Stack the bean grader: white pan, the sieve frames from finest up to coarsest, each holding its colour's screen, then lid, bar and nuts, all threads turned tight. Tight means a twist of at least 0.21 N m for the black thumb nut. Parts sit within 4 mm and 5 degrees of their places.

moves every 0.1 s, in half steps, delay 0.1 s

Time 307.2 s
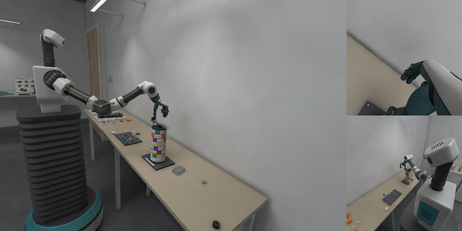C515 R483577533499600500576501565056t520513624i524584625m507584625r490540566l479539560e393560507

R498494486500496498500t494501500
Rt496499500
Rt499497500
hold
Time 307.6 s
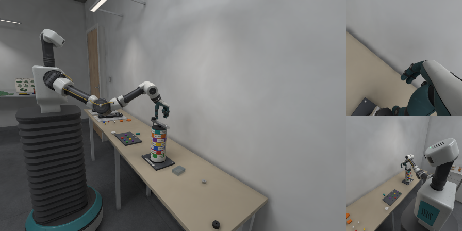C515 R483577531500600500575500566056t514513624i524584625m507584625r490540566l479539560e393559506

Rt501497500
R494498499
R484496486500496500500t501498500
R473496476500490500500
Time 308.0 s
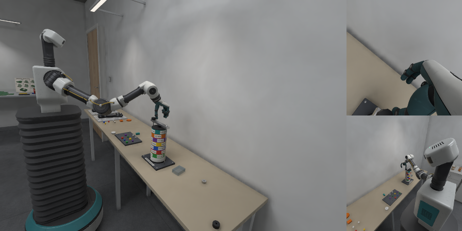C515 R482577530500600500574500567056t514513624i524584625m507584625r490540566l479539560e393560504

R460496480500488500500t502496500
R450496497500488500500t503493500
R453496519500486500500t505493500
R464496539500486500500t508495501
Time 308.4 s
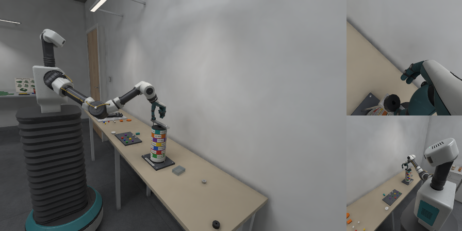C515 R475577528500600500568500574062t511507624i524584625m507584625r490540566l479539560e389563496

R487496551500488500500t508500501
R509496548502488500500t507504501
R530496531502488502500t503506500
R537498507500486500500t500506500
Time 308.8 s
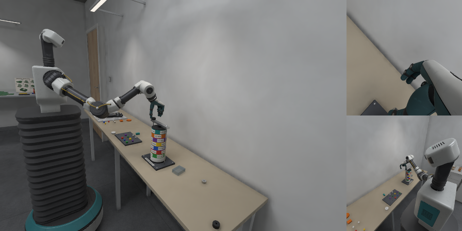C515 R476577537500600500561500580062t521507625i524584625m507584625r490540566l479539560e392562505

R529498484500486500500t496504500
R515496466500486498500t493503500
R494494459500488498500t493500500
R476496460498488498500t494496500
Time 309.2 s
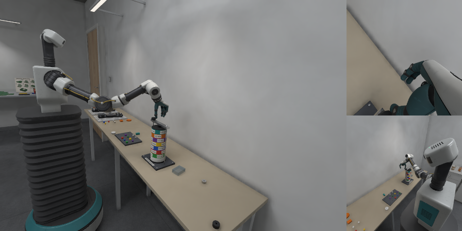C515 R480577534500600500553500585053t518516624i524584625m507584625r490540566l479539560e395556508

R459498476498486500500t496492500
R448498494500486500500t500490500
R449496519500486502500t504490500
R460496539500488500500t507494500
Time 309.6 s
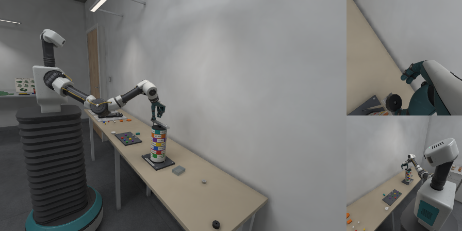C515 R474577529500600500545500589060t508509624i524584625m507584625r490540566l479539560e392559499

R485496550500488500500t508499500
R509496550502488500500t507505501
R529496535502486500500t504508500
R539498512500486500500t498510500
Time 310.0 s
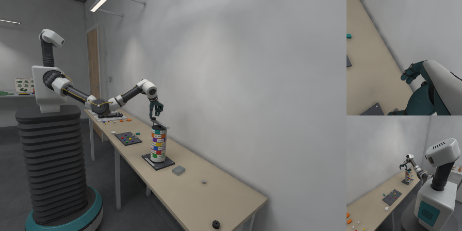C515 R472577537500600500537500593068t521501624i524584625m507584625r490540566l479539560e392560503

R535498485500486500500t494510500
R525496467500486498500t487511501
R506496456501484496500t478511501
R489496450499484496500t471507502
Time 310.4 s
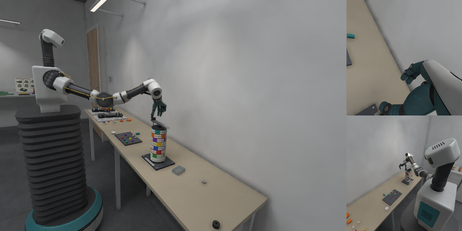C515 R476577536499600501529500596057t541512622i524584625m507584625r490540566l479539560e397550511

R476498442t467500502
R470498441t466491502
R479498450t466480502
Rt467469501
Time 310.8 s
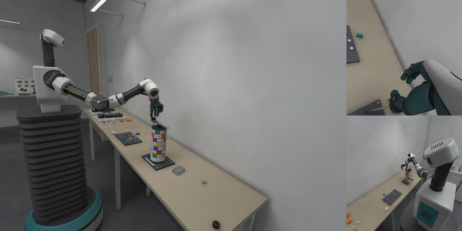C515 R470576528500600500525500597038t528531622i524584625m507584625r490540566l479539560e393555498

Rt467470499
Rt494489499
Rt511500502
Rt516505502
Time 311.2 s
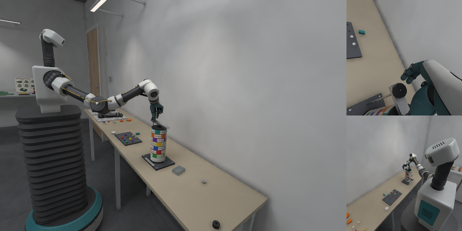C515 R472577524500600500524500597065t500504622i524584625m507584625r490540566l479539560e393555497

Rt512505501
R492494501
R492494503
R491494505
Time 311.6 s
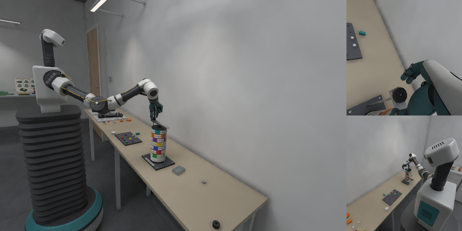C515 R471576525500600500524500597060t515509624i524584625m507584625r490540566l479539560e393555497

hold
hold
hold
Rt500510500i500491500m500491500
Rt500513500i500488500m500488500
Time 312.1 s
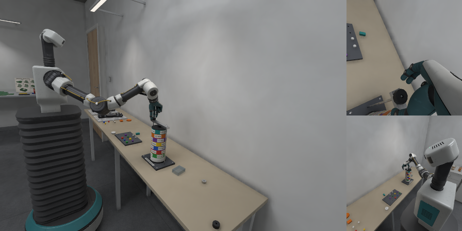C515 R470576526500600500524500597059t515510624i524583625m507584625r490540566l479539560e393556497

Rt500512500i500488500m500488500
Rt500510500i500488500m500488500
Rt500509500i500490500m500489500
Rt500496500i500494500m500495500
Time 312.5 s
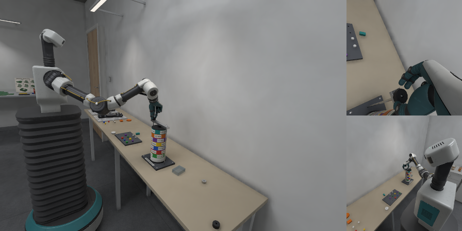C515 R470576526500600500524500597028t515523625i524566626m507566625r490540566l479539560e393556497

Rt500501500i500499500m500500499
Rt501512497i499495498m499496498r500501499l500501498
Rt502528492i498488496m499488495r500500497l501500497
Rt503535487i498484494m499485494l501500497
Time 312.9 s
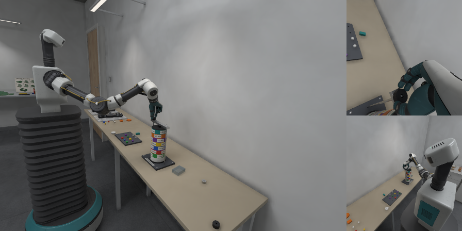C515 R470576526500600500524500597024t515524624i523562625m506564624r490540565l478539559e393556497

Rr500500497l501501497
Rt503533488m500486494r500500497l501501497
R497496504500504500500r500500497
R497496504500514500500t503531488r500500497l500500498
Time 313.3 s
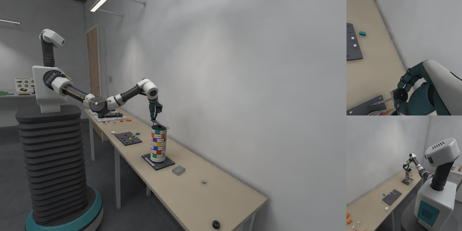C515 R470576525500600500524500597021t515525624i524560624m506563624r490540561l479540555e393556497

R495496503500526500500t503529490i498489496m499488495r500500497l500500498
R497496504500538498500t503526492i498490497m499489496l500500498
R497496504500546498500t503525492i498491497r500501498l500501498
R497496504502550500500t502523493i498492497m500490496
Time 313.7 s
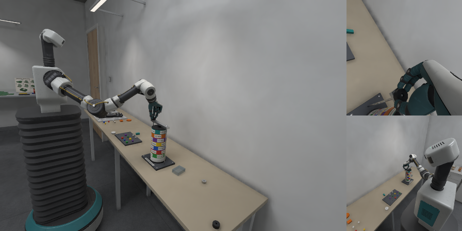C515 R470576526500600499547500588022t515525624i524560625m506563624r491540558l479540552e389560491

R495496503502550500500t502521494i498492497
R495496503500548500500t502520494m500491496r499501499l500501499
R496496501500548500500i499493498
R496496501500550500500t504521494i499492498m500489496r499501499
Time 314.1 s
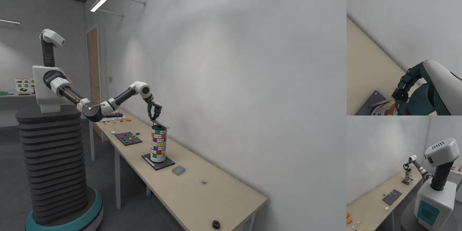C515 R470576526500600500575500566022t513525624i523560625m506564625r490541557l478542551e386564487

R496496501500548500500t505524493i499491497m500488495r500502499
R496496501498546500500
R496496501498538500500t504522493
R496496501500522500500t504520494i498491497
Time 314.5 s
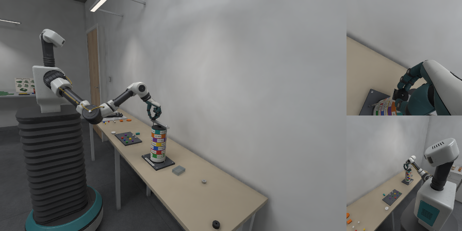C515 R470576526500600500592500540020t514527624i524560625m507564625r490543556l478542551e384569490

hold
hold
R494496501498518500500t504519494i498492497
R494496501498534500500
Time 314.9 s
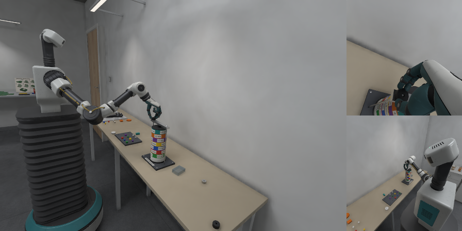C515 R470576526500600500595500532020t515528624i524560625m507565625r490543556l478542551e384570492

R494496501500542500500t504518495
R494496499500544500500t504519495i498491497
R494496499500544502500t504519494m499485494
R494496499500544502500
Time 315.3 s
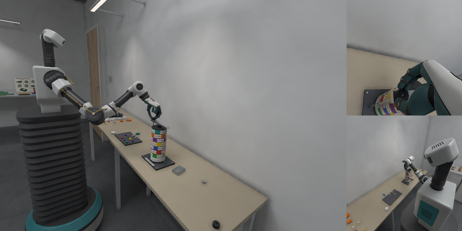C515 R471576526501600500600499506019t515529624i523560625m507565625r490543556l478542551e384573498

R492496499498546500500
R492498499498544500500t504517495
R492496501498544502500
R492496501500542502500t503515495
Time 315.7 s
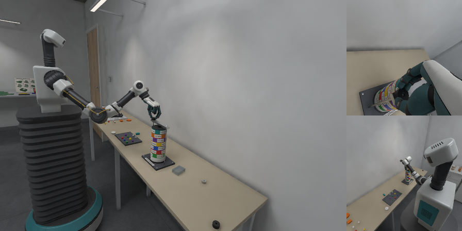C515 R471576526501600500597499475019t516530623i523561625m506566625r490543556l478542551e384575508

R490496501500528502500
Rt502513496m499484493
hold
hold
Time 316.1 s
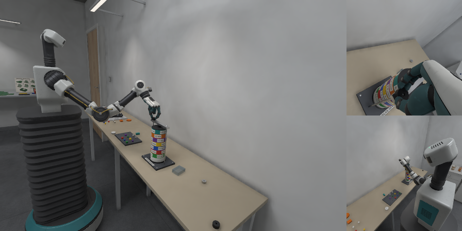C515 R471576526500600500592500460019t517531623i523562625m506566626r490543556l478542551e385574515

R490498501498496502500t501507498i499494498m500491497
R490498501498492502500t500500499i500499500m500499500
R490498501500486500500t500498500i500502500m500502500
R492498499500482500500t500495500i500503499m500503499
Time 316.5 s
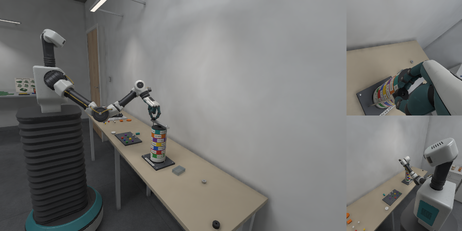C515 R470576526501600500594499465022t517530623i524565626m507569626r490543556l478542551e385574513

R494498499500474502500t499490501i500510499m500506499r500499502l500499501
R496498499500460502500t499492501i499510499m500506499r500500504l501497503
R498498500500434500500t499494501i499509500r500499504l500498505
R498498500500410500500i500502500m500501500r500498506
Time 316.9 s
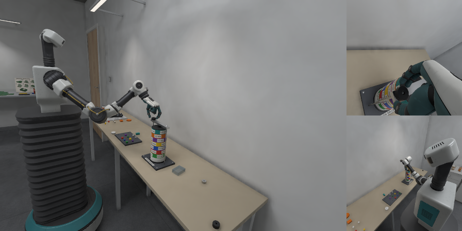C515 R470576526500600500599500487038t516522624i523574625m507575625r490543559l479540553e384574508

R498496500500398500500m500499500r500498505l500500502
R496494499502394500500i501498500m500498500r500500503l501500502
R496494501502396500500r500500502
R498494502502400500500i500499500r500500502l500500502
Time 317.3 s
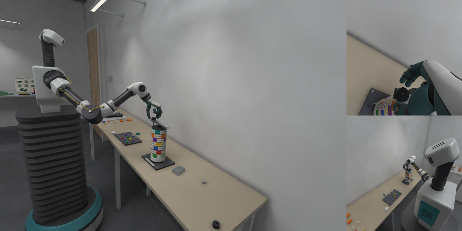C515 R470577526499600499584501555040t515520624i524575625m507575625r490541564l479539557e384568490

R500496502502402500500l500500502
R498496502502404500500
R495496503502430498500l500500502
R495494503500468498500
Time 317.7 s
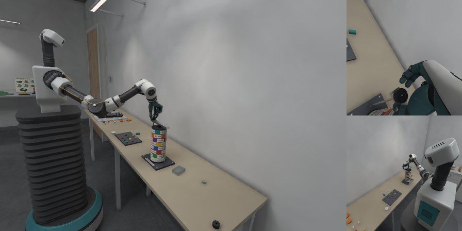C515 R470576526500600500527500596040t515520624i524574625m507574625r490541566l479539559e393556496

hold
Rt499500500
hold
R496498499500500500500
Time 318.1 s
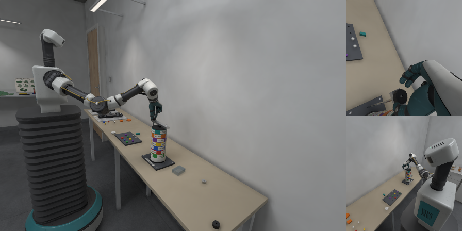C515 R470576526500600500523500597040t515520624i524574625m507574625r490541566l478539560e393555497

Rt500502500i500498500m500498500
Rt500512500i500489500m500488500
Ri500489500
Rt500503499i500501500m500500499
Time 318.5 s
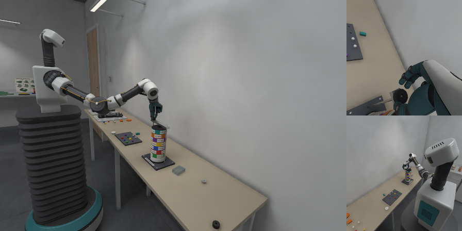C515 R470576526500600500523500597030t515523625i524568625m507568625r490541566l478539560e393555497

R497496504t501512496i499500499m499501498r500500498l501500498
Rt502524491i498495497m499494495r500500497
Rt503531489i498488496m499489495l501500497
Rt503528490r500500497l501500497
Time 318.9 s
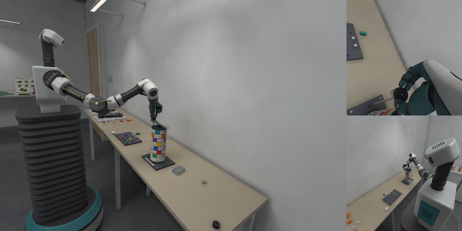C515 R470577525500600500524500597023t516527623i523564624m506565623r490541564l479539558e393555497

Rt502530489i499489498m500488497r500500497
R497492508500508498500i499489497r500500497l500500498
R497494508500520498500t502531488i499489497m500487496r500500497l500500498
R497494506500532500500t502532487l500500498
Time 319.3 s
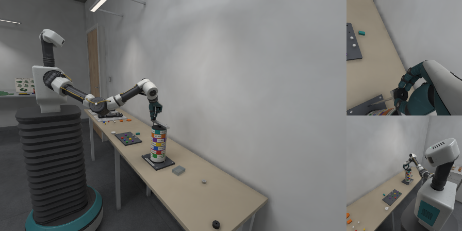C515 R470577525500600499530501595021t516527624i523562624m506564624r490540560l479539555e392557495

R497494506502542500500r500501497l500501498
R499494506502548500500t504532488i499491497l500501498
R499494506500550498500t506531488i499493497
R499494504500550498500t509530489i499494498r499501499l500501499
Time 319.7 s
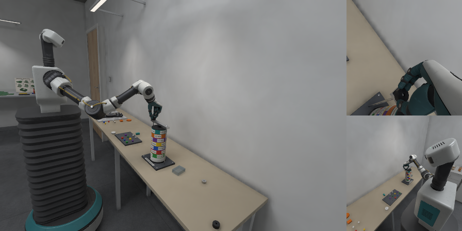C515 R470576525499600500554500584020t510528623i523560624m507565624r490541557l479540552e389561490

R499494504500550498500t511529489i499495498m499488495r499501499l500501499
R501494504500550500500t512528490
R499494504500550500500r500501499l500501499
R499494504500550500500t510527490
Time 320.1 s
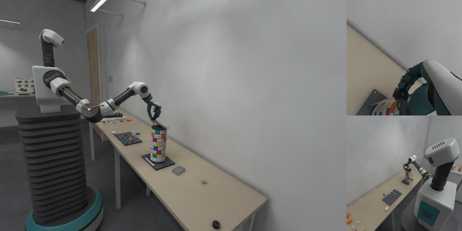C515 R470576526500600500579500561020t512528624i523561624m507565624r490542556l478541551e385565487

R497496504500548498500
R498494502500534498500
Rt509529489i499491497m499483493
Rt510529489i499490498m498481493
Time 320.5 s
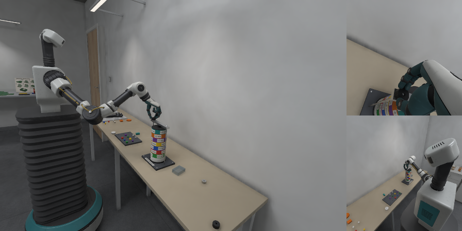C515 R470576526500600500593500537019t513530623i523561624m507566625r490543556l478542551e384569490

R498496500500502500500
hold
R498498500500500500500t506519494i499494498m500488495
R498498500500496500500t501504499i500499499m501497499
